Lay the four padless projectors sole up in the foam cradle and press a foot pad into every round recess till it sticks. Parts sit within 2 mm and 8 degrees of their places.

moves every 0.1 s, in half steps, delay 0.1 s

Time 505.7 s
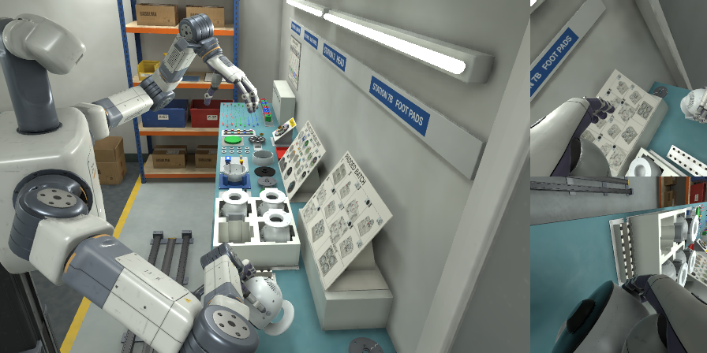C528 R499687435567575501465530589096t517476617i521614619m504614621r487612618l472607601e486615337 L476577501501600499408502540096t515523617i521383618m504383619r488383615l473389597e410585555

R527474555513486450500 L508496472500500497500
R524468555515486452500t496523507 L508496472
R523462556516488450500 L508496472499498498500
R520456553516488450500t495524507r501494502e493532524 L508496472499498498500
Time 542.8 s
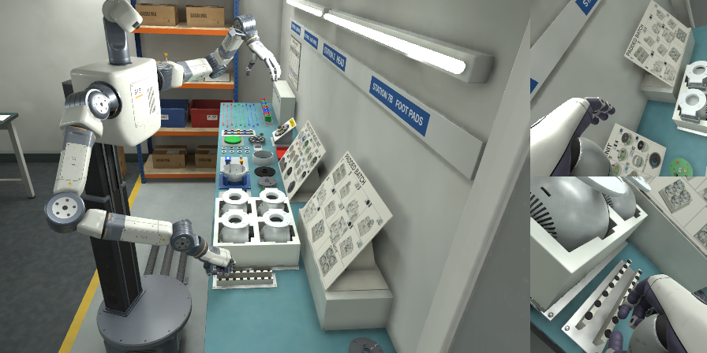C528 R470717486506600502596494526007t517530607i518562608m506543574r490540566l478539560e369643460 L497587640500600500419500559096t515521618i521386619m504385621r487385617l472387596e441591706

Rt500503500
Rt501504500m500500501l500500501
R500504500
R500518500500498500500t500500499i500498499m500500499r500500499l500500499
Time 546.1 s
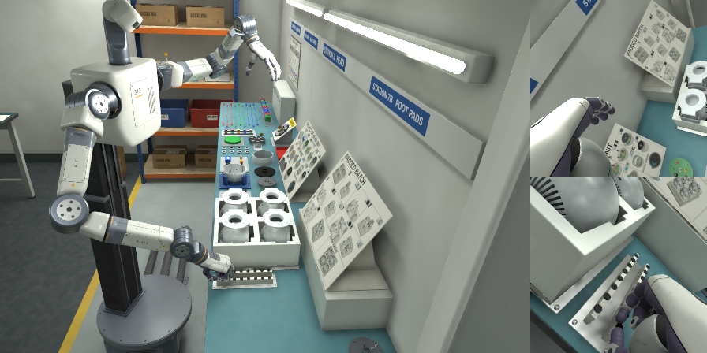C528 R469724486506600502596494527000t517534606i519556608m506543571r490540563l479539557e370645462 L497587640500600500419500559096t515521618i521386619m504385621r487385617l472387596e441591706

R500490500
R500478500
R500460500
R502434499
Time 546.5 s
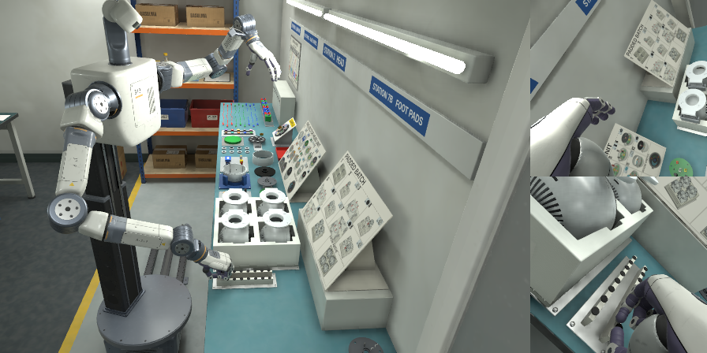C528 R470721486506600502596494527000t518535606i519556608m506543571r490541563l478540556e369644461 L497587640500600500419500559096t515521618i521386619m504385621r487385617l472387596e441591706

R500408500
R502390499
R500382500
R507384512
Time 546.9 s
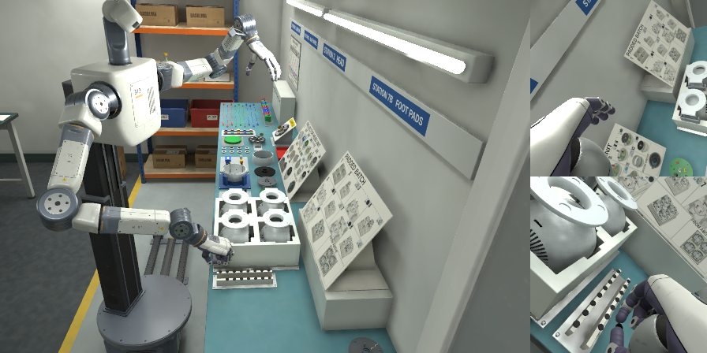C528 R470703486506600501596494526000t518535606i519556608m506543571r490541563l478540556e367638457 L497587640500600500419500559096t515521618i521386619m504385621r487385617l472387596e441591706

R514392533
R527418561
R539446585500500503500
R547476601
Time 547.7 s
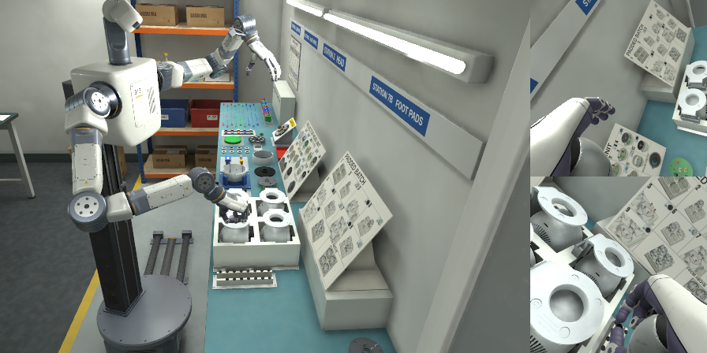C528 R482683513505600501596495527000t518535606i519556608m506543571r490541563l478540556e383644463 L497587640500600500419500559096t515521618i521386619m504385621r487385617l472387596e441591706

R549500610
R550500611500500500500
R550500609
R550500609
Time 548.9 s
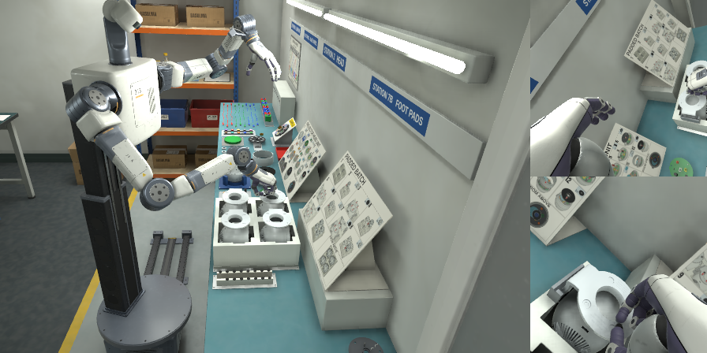C528 R505687564503600501596497526000t518535606i519556608m506543571r490541563l478540556e418653504 L497587640500600500419500559096t515521618i521386619m504385621r487385617l472387596e441591706

hold
Rt499501500i500498499
R501502502
R501506502
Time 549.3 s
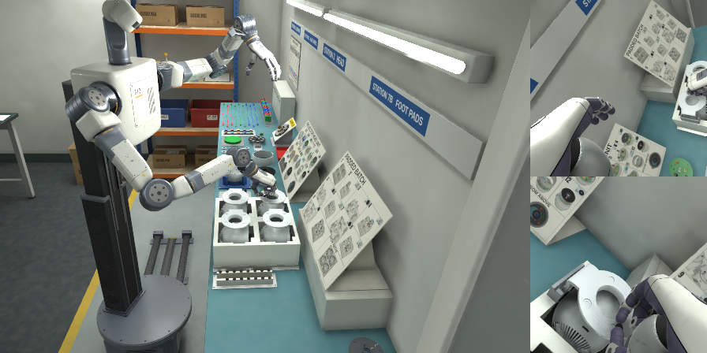C528 R505687564503600501596496526000t517534606i519556608m506543571r490541563l478540556e418653504 L497587640500600500419500559096t515521618i521386619m504385621r487385617l472387596e441591706

R501510502502500499500
R500512503
R500510503
hold
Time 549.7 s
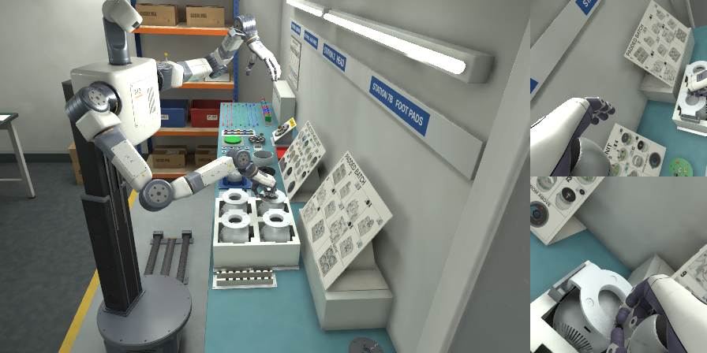C528 R505689564504600501596496526000t517534606i519556608m506543571r490541563l478540556e417654504 L497587640500600500419500559096t515521618i521386619m504385621r487385617l472387596e441591706

R500502500
hold
hold
Ri500499500
Rt501500500i500499500
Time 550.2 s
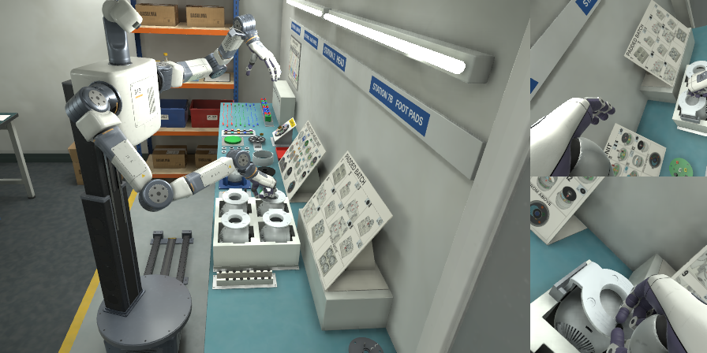C528 R505690565504600501596496526000t517534606i519556608m506543571r490541563l478540556e417654504 L497587640500600500419500559096t515521618i521386619m504385621r487385617l472387596e441591706

Rt500498500i500502500
Rt500496501i500503500
Rt500498500i500505500
Rt500501500i499504500m500500502r500500502l500500501
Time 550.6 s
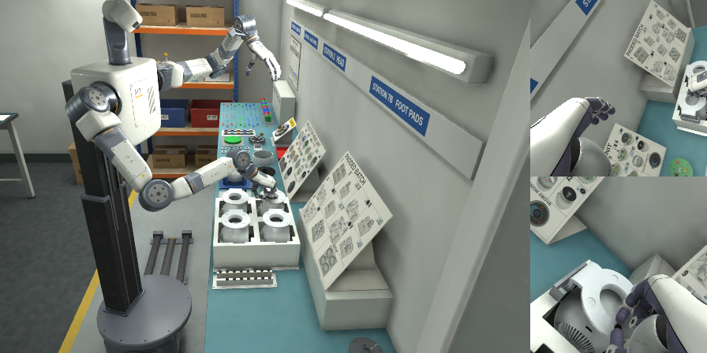C528 R505690565504600501596496526003t517532607i519557608m506543571r490541563l478540556e417654504 L497587640500600500419500559096t515521618i521386619m504385621r487385617l472387596e441591706

Rl500500502
Rm500500502r500500502
R501498502m500500502r500500502
R501494502l501500501
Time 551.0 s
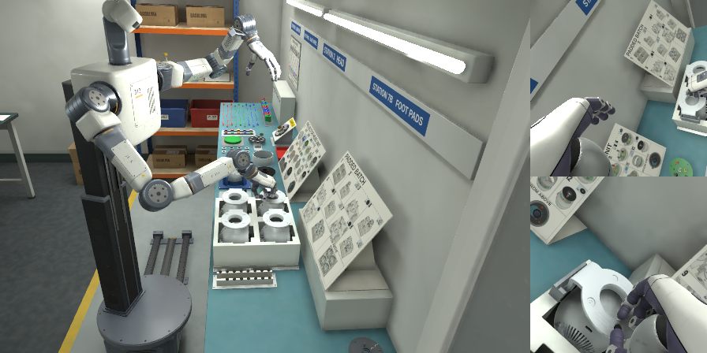C528 R505690565504600501596496526004t517533607i518561608m506543572r490540565l478540558e417654504 L497587640500600500419500559096t515521618i521386619m504385621r487385617l472387596e441591706

R496488498500502503500e508492494
R488484495496502508500
R482484491495500512500l500499501
R482486491496500514500
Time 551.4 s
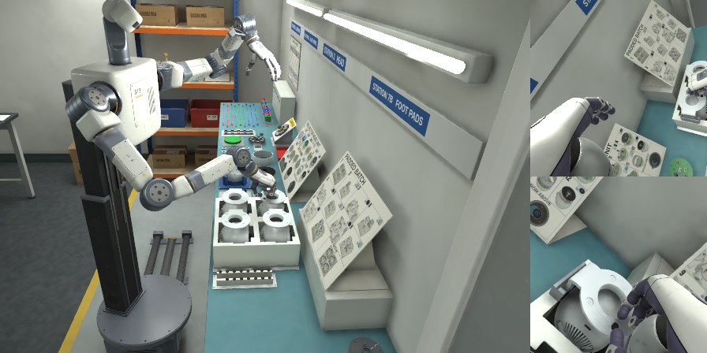C528 R504688564501600500597499526004t517533607i518561608m506543574r490540566l479540559e418653504 L497587640500600500419500559096t515521618i521386619m504385621r487385617l472387596e441591706

R486490493498500510500
hold
R497500500500500503500
hold
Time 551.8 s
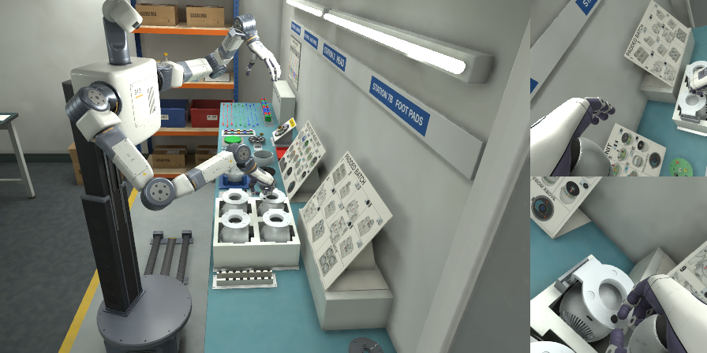C528 R502686563496600499597504526004t517533607i518561608m506543574r490540566l478539560e419652503 L497587640500600500419500559096t515521618i521386619m504385621r487385617l472387596e441591706

hold
R502514499
R502526499
R500530500
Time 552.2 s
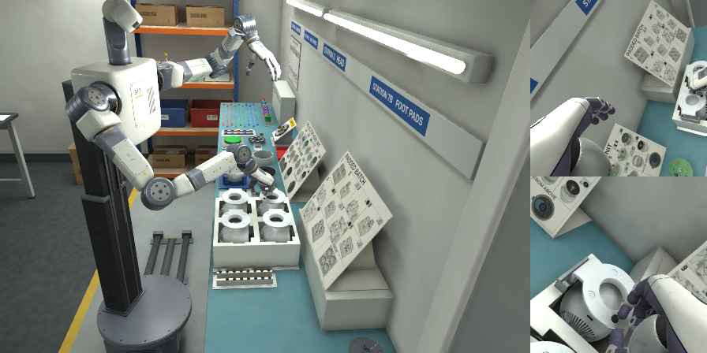C528 R502686563495600499597505526004t517533607i518561608m506543574r490540566l478539560e419652503 L497587640500600500419500559096t515521618i521386619m504385621r487385617l472387596e441591706

R501520502500498500500
R500510500
hold
hold
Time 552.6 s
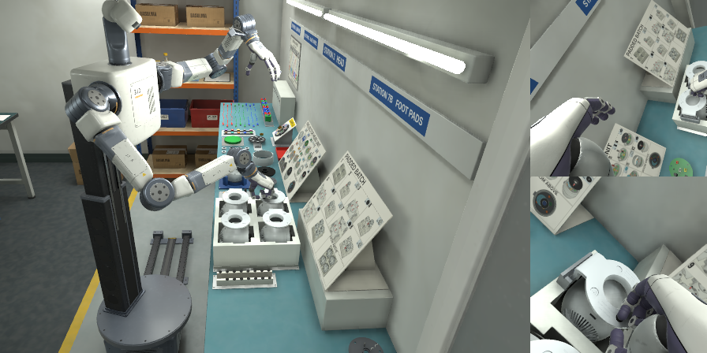C528 R502690563495600499596505526003t517533607i518560607m506543574r490540566l478539560e418653504 L497587640500600500419500559096t515521618i521386619m504385621r487385617l472387596e441591706

hold
R499480498
R497460490i499502502
R486456457500500497500i500501501
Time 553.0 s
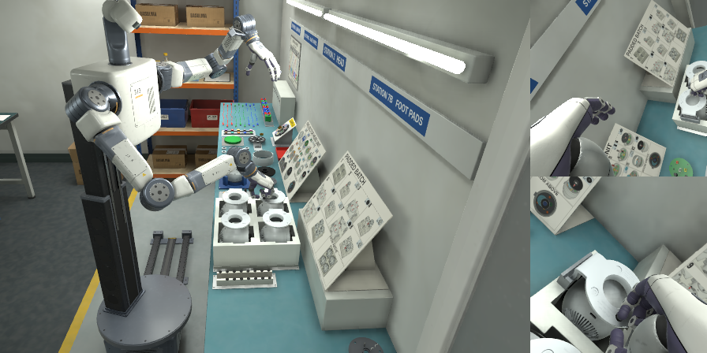C528 R502688563495600499596505526004t517533607i518561608m506543574r490540566l478539560e418652503 L497587640500600500419500559096t515521618i521386619m504385621r487385617l472387596e441591706

R474472421
R461490392502500496500t500499500
R460496385502500496500
R459500384502500496500
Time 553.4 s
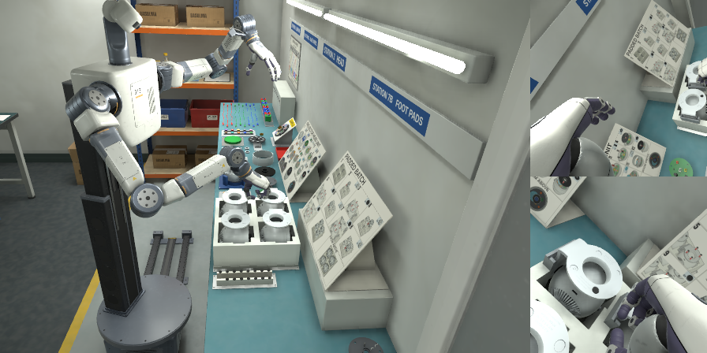C528 R497683548497600499596503526004t517533607i518561608m506543574r490540566l478539560e413652493 L497587640500600499419500559096t515521618i521386619m504385621r487385617l472387596e441591706

R460498385502500496500
R460498388502500496500e427476415
R460498385
R460498385502500496500
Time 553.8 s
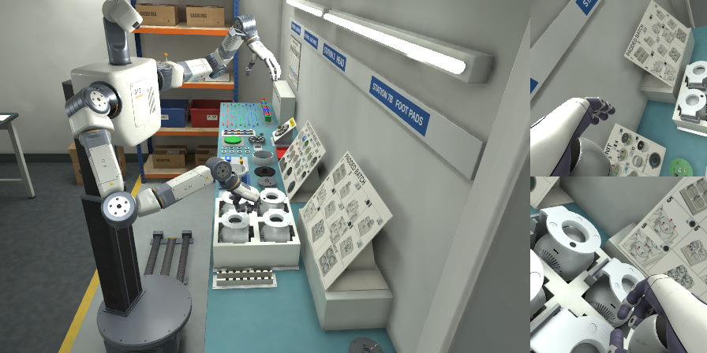C528 R490683529500600500596500526004t517533607i518561608m506543574r490540566l478539560e399650476 L497587640500600499419500559096t515521618i521386619m504385621r487385617l472387596e441592706

R460500385502500496500
R460500385502500496500
R461502387502500496500
R462518391502500496500
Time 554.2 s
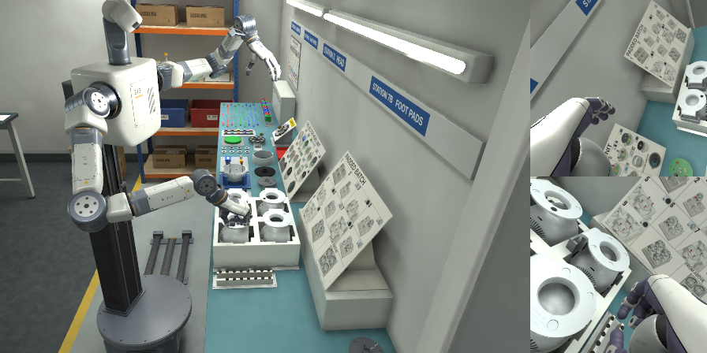C528 R481683504503600501596496526004t517533607i518561608m506543574r490540566l478539560e384643463 L497587640500600499419500559096t515521618i521386619m504385621r487385617l472387596e441592706

R466542401500500497500
R476574429500500497500
R487600459
R493618485
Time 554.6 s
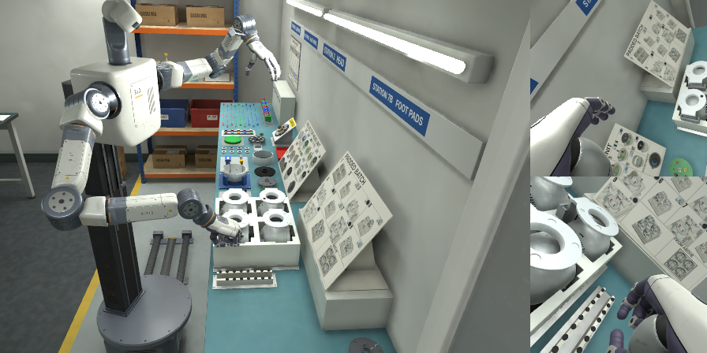C528 R476692487506600502596494526005t517533607i518561608m506543574r490540566l478539560e372637456 L497587640500600500419500559096t515521618i521386619m504385621r487385617l472387596e441592706

R497618497
R498604501
R500580500
R500546500
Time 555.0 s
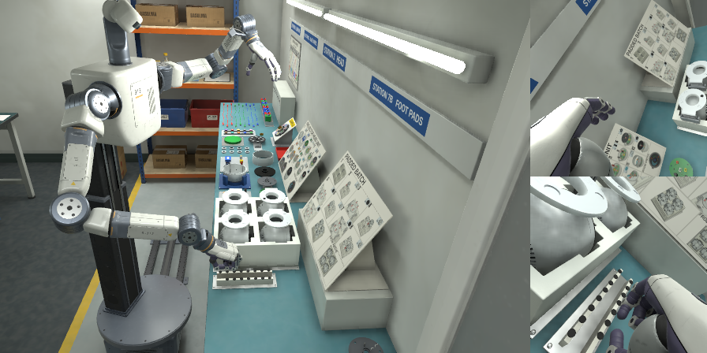C528 R475713486506600502596494526005t517533607i518561608m506543574r490540566l478539560e372644461 L497587640500600500419500559096t515521618i521386619m504385621r487385617l472387596e441592706

R500518500
hold
hold
hold
R500516500
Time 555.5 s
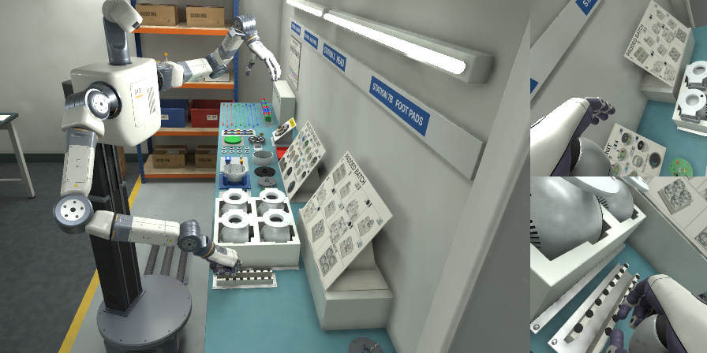C528 R475717486506600502596494526005t517533607i518561608m506543574r490540566l478539560e373646463 L497587640500600500419500559096t515521618i521386619m504385621r487385617l472387596e441592706

R501532502
R500538503
R500530503
R500518500
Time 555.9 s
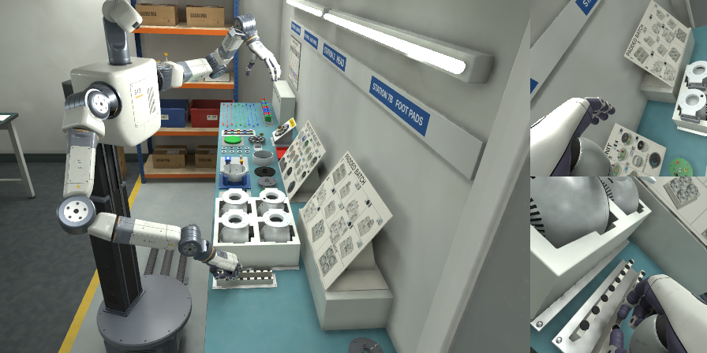C528 R475723486506600502596494526005t517533607i518561608m506543574r490540566l478539560e374648464 L497587640500600500419500559096t515521618i521386619m504385621r487385617l472387596e441592706

R500508500
Ri500500499
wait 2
Rt500504500i500495500
hold
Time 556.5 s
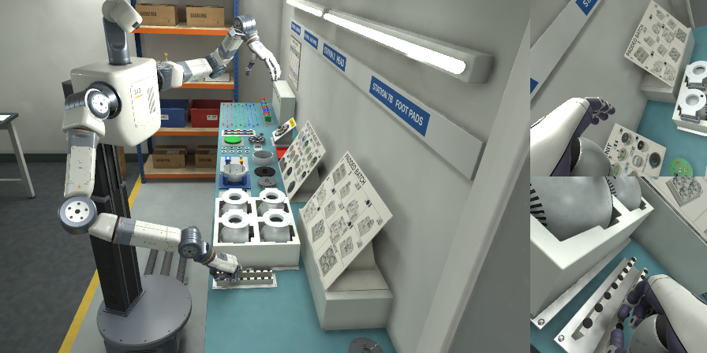C528 R475724486506600502596494526004t517533606i518561607m506543574r490540566l478539560e374648465 L497587640500600500419500559096t515521618i521386619m504385621r487385617l472387596e441592706

hold
Rt501498501i501495500
R500502500t500499500i500498499
Rm500500498r500500498l501500498
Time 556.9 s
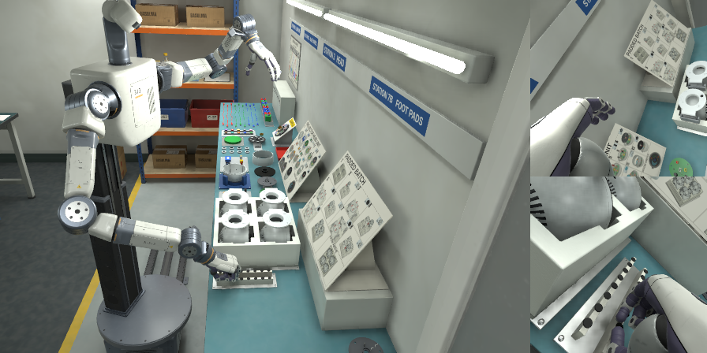C528 R475724486506600502596494526000t517535606i519557609m506543574r490540566l478539560e374648465 L497587640500600500419500559096t515521618i521386619m504385621r487385617l472387596e441592706

Rr500500497
Rm500500498
hold
Rt500501500i500498499m500500498l500501499
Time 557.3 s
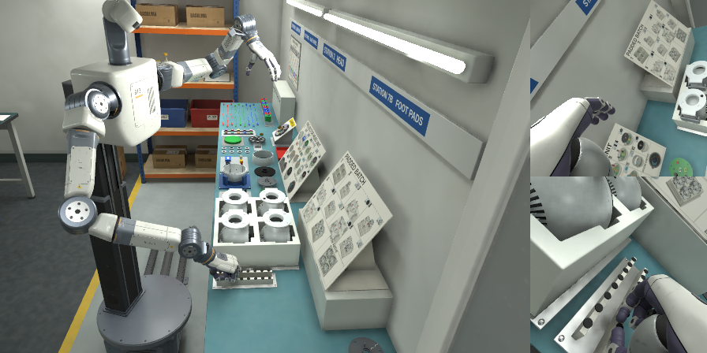C528 R475724486506600502596494526000t517535605i518557608m506543572r490540564l479539558e374648465 L497587640500600500419500559096t515521618i521386619m504385621r487385617l472387596e441592706

hold
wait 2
R500500500
hold
R500498500
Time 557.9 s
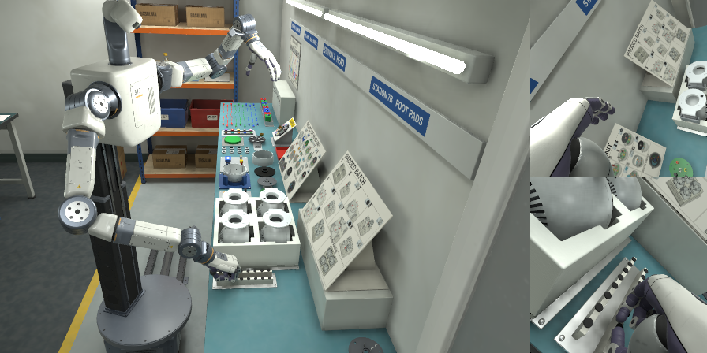C528 R475724486506600502596494526000t517535606i518557608m506543570r490540563l479540557e374648465 L497587640500600500419500559096t515521618i521386619m504385621r487385617l472387596e441592706

hold
hold
R500496500
R500494500
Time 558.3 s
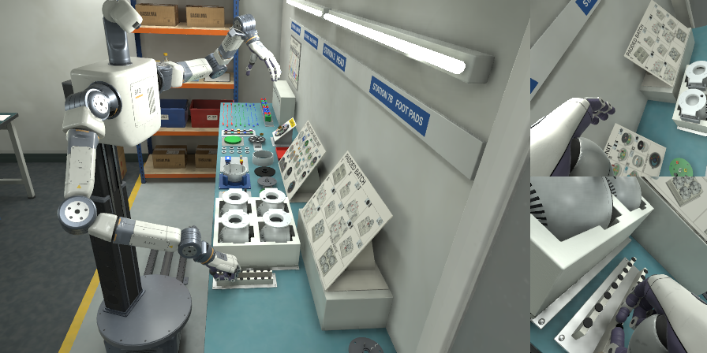C528 R475724486506600502596494526000t517535606i519556608m506543570r490540563l479540557e374648465 L497587640500600500419500559096t515521618i521386619m504385621r487385617l472387596e441592706

R500492500
R500492500
R500480500
R500458500
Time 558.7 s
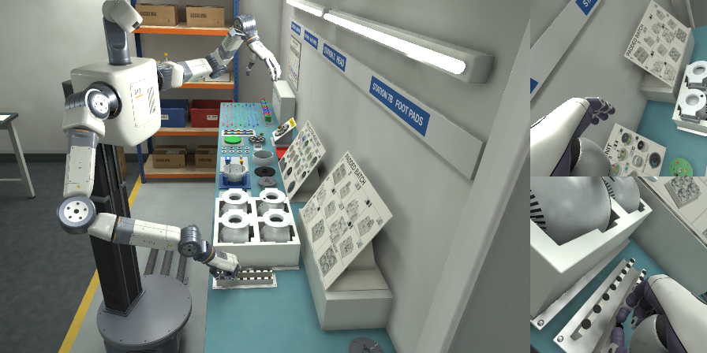C528 R475723486506600502596494526000t517535606i519556608m506543570r490540563l479540557e374648465 L497587640500600500419500559096t515521618i521386619m504385621r487385617l472387596e441592706

R502430499
R502402499
R502384499
R503378503500500500500
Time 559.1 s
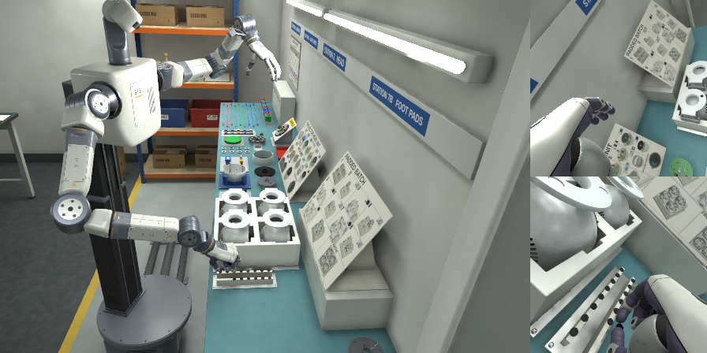C528 R475711486506600502596494526000t517535606i519556608m506543570r490540563l479540557e372644461 L497587640500600500419500559096t515521618i521386619m504385621r487385617l472387596e441592706

R510382518
R521394542
R534422570
R546456594
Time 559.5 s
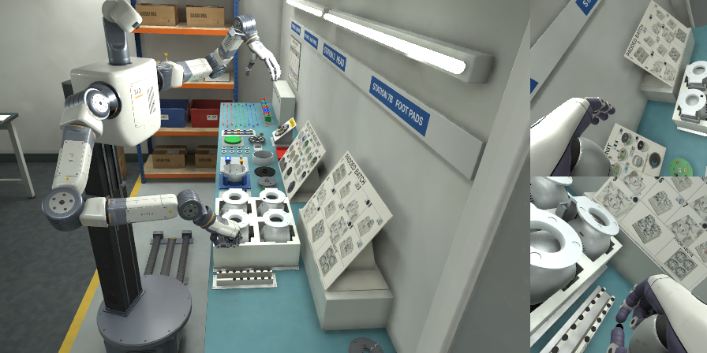C528 R477688489506600501596494526000t517535606i519556608m506543570r490540563l479540557e373637456 L497587640500600500419500559096t515521618i521386619m504385621r487385617l472387596e441592706

R555484608
R557496611498500501500
R557500614
R556500612
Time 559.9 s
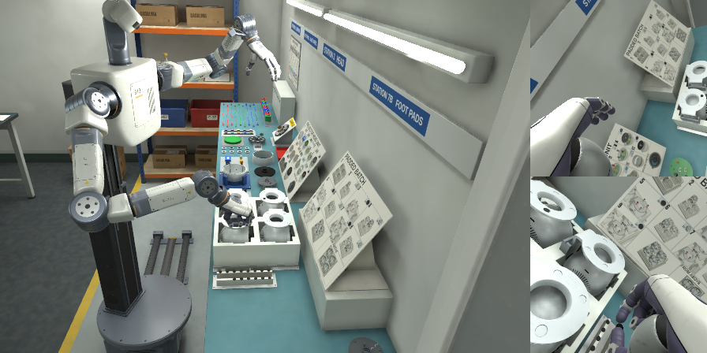C528 R486683508506600501596494526000t517535606i519556608m506543570r490540563l479540557e387645465 L497587640500600500419500559096t515521618i521386619m504385621r487385617l472387596e441592706

R556500612500500500500
R556500612e581516576
R556500612
R557500611500500500500
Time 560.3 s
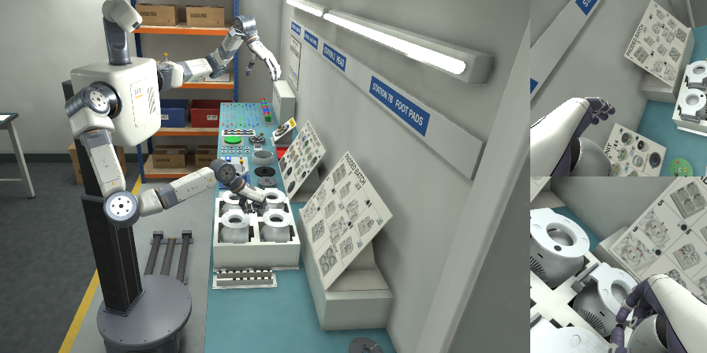C528 R497683530505600501596495526000t517535606i519556608m506543570r490540563l479540557e402650479 L497587640500600500419500559096t515521618i521386619m504385621r487385617l472387596e441591706

R556500612
R557498614
R557498614500500500500
R556498612
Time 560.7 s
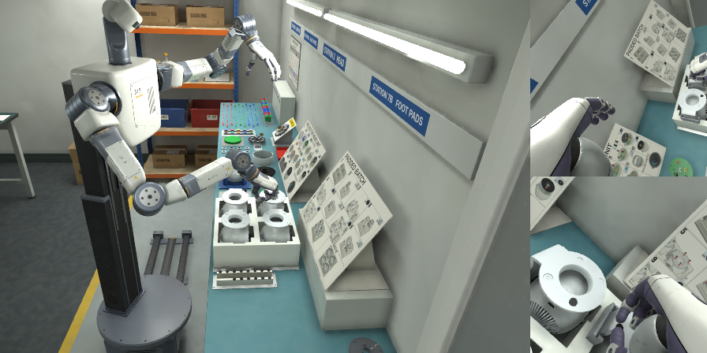C528 R508683551504600501596496526000t517535606i519556608m506543570r490540563l479540557e416651496 L497587640500600500419500559096t515521618i521386619m504385621r487385617l472387596e441591706

R552504607500500500500
R547510598e550470583
R536520572e540468555
R520532538e525476521
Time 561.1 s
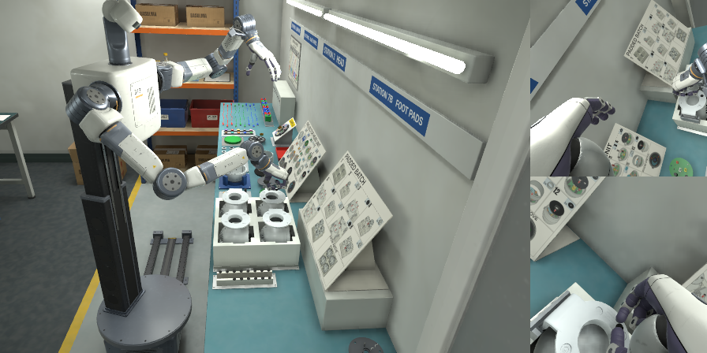C528 R518684572503600501596496526000t517535606i519556608m506543570r490540563l479540557e428647514 L497587640500600500419500559096t515521618i521386619m504385621r487385617l472387596e441591706

R506534508500500500500e512488498
hold
hold
R500500500
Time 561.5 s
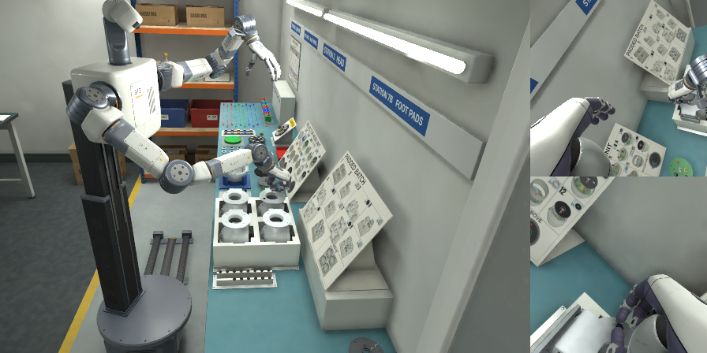C528 R521689576503600501596497526000t517535606i519556608m506543570r490540563l479540557e431643517 L497587640500600500419500559096t515521618i521386619m504385621r487385617l472387596e441592706

hold
hold
R500506503502500499500
R498510504
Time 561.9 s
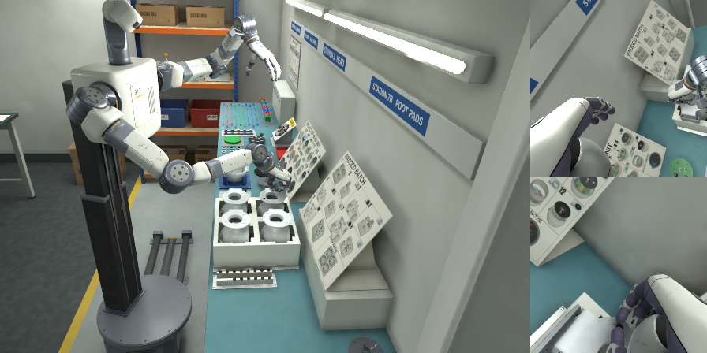C528 R521689577504600501596496526000t517535606i519556608m506543570r490540563l479540557e431643517 L497587640500600500419500559096t515521618i521386619m504385621r487385617l472387596e441592706

R498510504
hold
R500502500499500498500
hold
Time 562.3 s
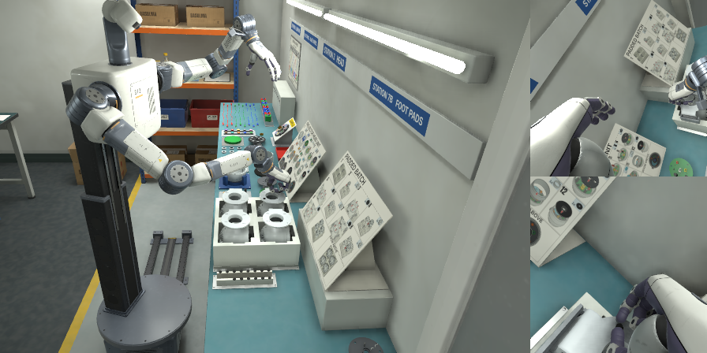C528 R521690577504600502596496526000t517535606i519556608m506543570r490540563l479540557e431644517 L497587640500600500419500559096t515521618i521386619m504385621r487385617l472387596e441592706

hold
hold
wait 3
Ri500499500
Rt499500500i500499500
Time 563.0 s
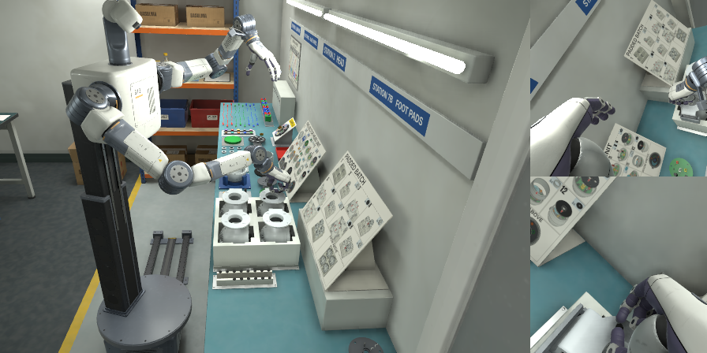C528 R521690577505600501596495526000t517535606i519556608m506543570r490540563l479540557e431644517 L497587640500600500419500559096t515521618i521386619m504385621r487385617l472387596e441592706

Rt500498500i500502500
Rt500497500i500503500
Rt501498500i500504500
Rt501500500m500500502r500500502l500500501
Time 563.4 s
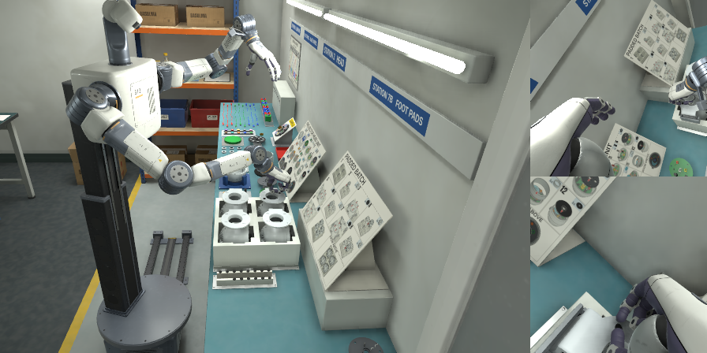C528 R521690577505600501596495526002t517533606i519558608m506543570r490540563l479540557e431644517 L497587640500600500419500559096t515521618i521386619m504385621r487385617l472387596e441592706

Rl500500502
Rm500500503r500500502
R500496500m500500503
R500494500r500500501l500499501
R497488497500500503500
